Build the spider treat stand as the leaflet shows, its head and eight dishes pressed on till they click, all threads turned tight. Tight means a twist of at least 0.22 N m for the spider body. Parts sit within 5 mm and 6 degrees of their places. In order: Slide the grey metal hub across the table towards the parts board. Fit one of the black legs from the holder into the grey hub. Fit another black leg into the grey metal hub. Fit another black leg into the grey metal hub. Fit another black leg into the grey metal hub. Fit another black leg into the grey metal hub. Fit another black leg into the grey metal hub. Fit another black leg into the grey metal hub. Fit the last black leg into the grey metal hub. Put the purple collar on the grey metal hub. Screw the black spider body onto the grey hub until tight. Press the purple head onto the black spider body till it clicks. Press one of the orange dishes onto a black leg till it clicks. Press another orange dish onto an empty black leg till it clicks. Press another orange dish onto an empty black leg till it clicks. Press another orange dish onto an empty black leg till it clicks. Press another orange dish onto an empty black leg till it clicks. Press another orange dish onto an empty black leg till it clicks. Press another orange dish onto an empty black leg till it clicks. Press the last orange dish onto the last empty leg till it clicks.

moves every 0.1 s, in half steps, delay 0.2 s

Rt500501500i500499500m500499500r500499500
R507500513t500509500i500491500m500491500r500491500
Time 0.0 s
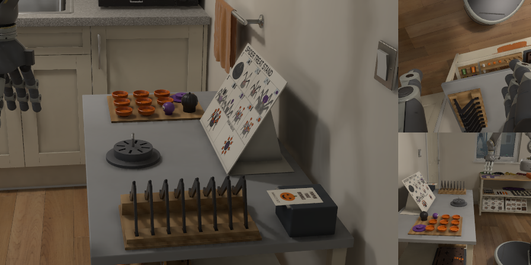C522 R401634591500600500512500599152t500408676i530590678m500590678r470590678e354488633

R518502531t500512500i500488500m500488500r500488500
R534510554500502500500t500511499i500489499m500489499r500489499
R548522574t500506499i500502499m500502499r500502499
R556532586500502500500t500505502i500498501m500498501r500498501
R560536596500502500500t500498500i500497500m500497500r500497500
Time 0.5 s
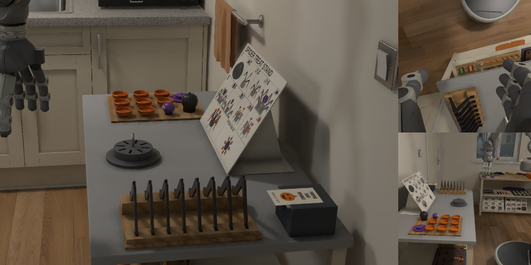C522 R406635600500600500513500599134t500420676i530577678m500577678r470577678e356488636

R562538600500502500500t500501500i500495500m500495500r500495500
R560540602500502500500t500502499i500501499m500501499r500501499
R562540600t500513502i500495501m500495501r500495501
R562540598501502499500t500501499i500499500m500499500r500499500e551534554
R562542598501504499500t500506501i500494501m500494501r500495501
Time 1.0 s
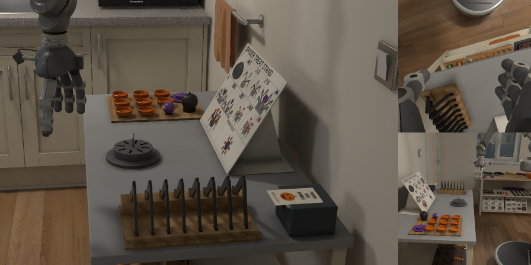C522 R423646627499600500515500599131t500422677i530576678m500576678r470576678e369494646

R560542599t500515501i500490501m500490501r500490501
R562542598499502499500t500497499i500501499m500501499r500501499
R560544596500502497500r500504499
R560544599501502499500
R560544596501502499500
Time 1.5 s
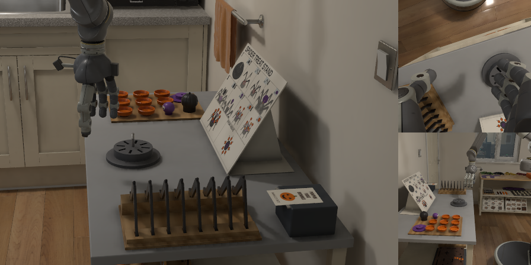C522 R441659656499600500518500598120t500428677i530571678m500571678r470572678e385509665

R559544592500502497500
R554544585500502497500i500501500m500501500
R544540570e522554549
R532534550e516544535
R518522531501500499500
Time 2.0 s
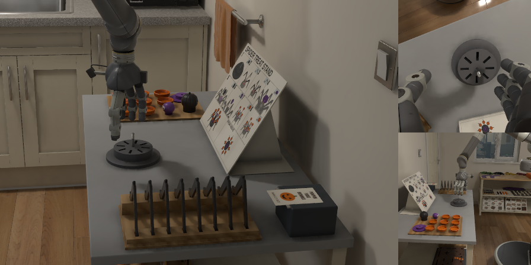C522 R456671680499600500520501598127t500424676i530574678m500574678r470574678e394525680

hold
hold
hold
R500500500
R500504500
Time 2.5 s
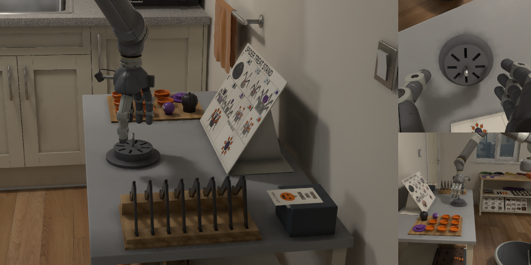C522 R458674684500600500520500598127t500424676i530574678m500574678r470574678e395529682

R501512501
R504522504500502500500
R504538504
R501550501
R499552499
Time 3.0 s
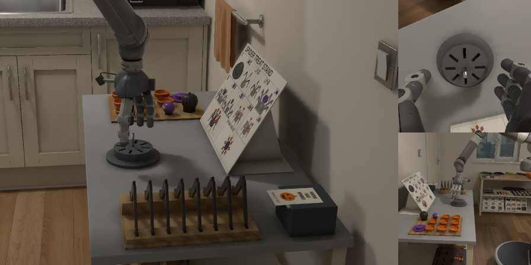C522 R459677685500600500521500598127t500424676i530574678m500574678r470574678e396531683

R499548499
R500538500
R500526500
R499514499
hold
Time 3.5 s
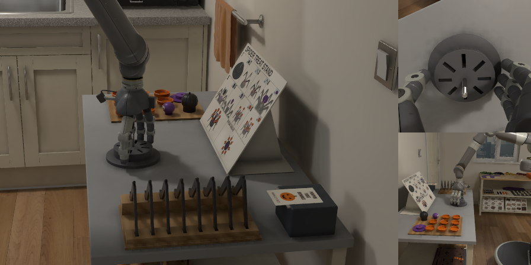C522 R459690685500600500521500598127t500424676i530574678m500574678r470574678e400541683

hold
hold
Rt500505500i500494500m500494500r500495500
hold
Ri500494500m500494500r500495500
Ri500494500m500500501r500495500
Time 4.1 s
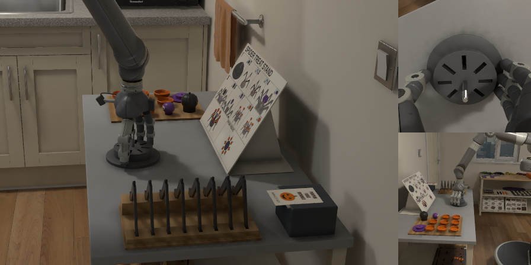C522 R459691685500600500521500598123t500426676i530571678m500572678r470572678e400542682

Rt500502500i500494500r500495500
Rt500502500i500499500m500501500r500495500
Rt500503500r500501500
Rt500504500m500501500
Rt500504500
Rt500504500
hold
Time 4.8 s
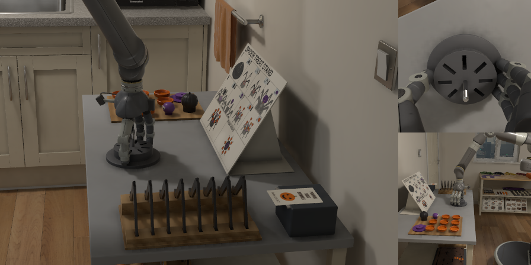C522 R459691685500600500521500598117t500432676i530566678m500572678r470568678e400542682

Rt500503500
hold
Rt500497500i500499500r500499500
Rt500510501i500492501m500494501r500493501
Rt500523500i500486501m500487501r500486501
R501500501t500532498i500481501m500483501r500482501
R503500508t500530498m500486501
R506498520t500531497i500485500m500484501r500486500
R511498532497502500500
